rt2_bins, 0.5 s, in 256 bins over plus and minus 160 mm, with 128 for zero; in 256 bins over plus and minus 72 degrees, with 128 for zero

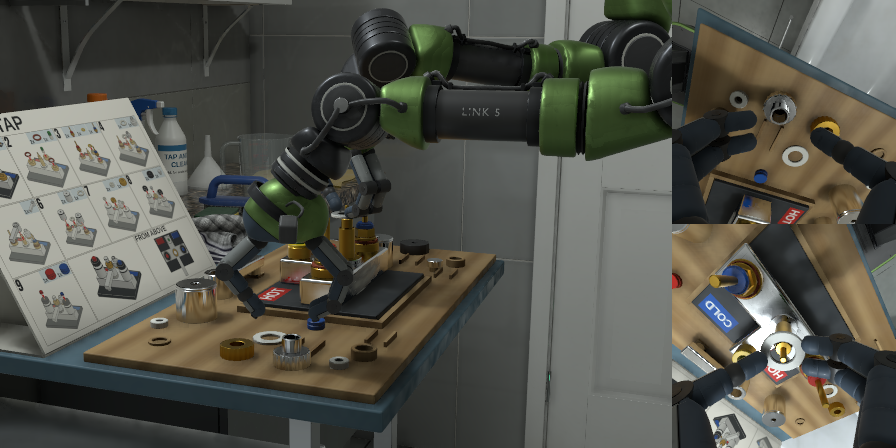R 477 -1 127, 0 0 -100, -85 52 0, 29, tips 0 -23 129, 12 23 131, -12 23 131. L 448 268 66, 0 0 -100, 94 34 0, 47, tips 0 32 130, 12 -32 131, -12 -31 130. Base. Camera 52 1174 379, 34 -92 -21, -94 -35 0

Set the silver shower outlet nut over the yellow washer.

0 128 127 122 126 136 128 228 128 128 128 128 128 128 128 128 128 126 128 110 128 128 120 164 128 128 128 128 129 128 128 129 128 128 128 128
